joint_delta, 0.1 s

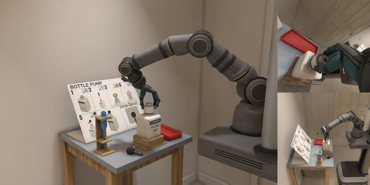R joints -43 43 -21 73 -10 94 138, 460 145 980, 0 0 -100, -38 -92 0, 39, tips 17 12 105, 17 64 105, 2 64 105. Torso joints 570. Base. Camera -284 938 1263, 70 -69 -20, -70 -71 0

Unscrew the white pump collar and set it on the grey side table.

R454405515649372341347485t497528492i500483496m501491498 B500500500
